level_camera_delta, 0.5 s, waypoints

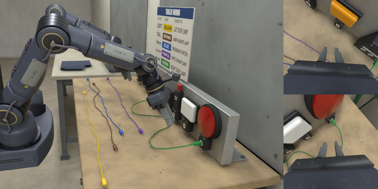R 119 387 825, 45 88 -13, -28 0 -96, 26. L -65 388 1383, 31 89 34, 74 -1 -67, 26. Base. Camera 496, 1 33 94, 100 -4 0

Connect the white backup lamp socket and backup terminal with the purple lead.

R444509560500562501500 L418511665500431500500 B500500500
